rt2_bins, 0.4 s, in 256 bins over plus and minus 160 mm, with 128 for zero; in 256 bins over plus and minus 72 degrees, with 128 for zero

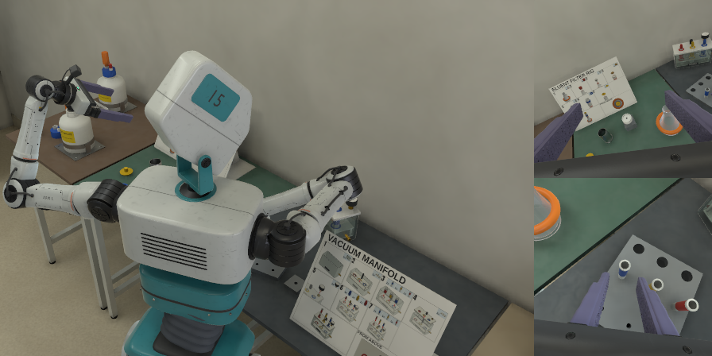R 426 -17 91, 55 14 -82, 25 -97 0, 42. L 410 414 506, 74 -43 -51, -59 -78 -20, 128. Base. Camera -985 -523 1416, 77 25 -59, 32 -95 2

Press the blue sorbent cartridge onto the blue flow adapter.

0 132 129 121 128 128 128 170 128 128 128 128 128 128 0 128 128 128
